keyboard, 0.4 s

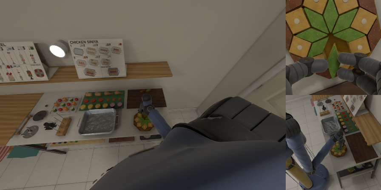R 27 880 454, 0 100 0, -91 0 42, 16, tips 0 -21 159, 15 17 160, -15 18 160. Base. Head -29 52. Camera 949, 0 78 62, 100 0 0

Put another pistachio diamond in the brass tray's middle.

> s7 q2 x15
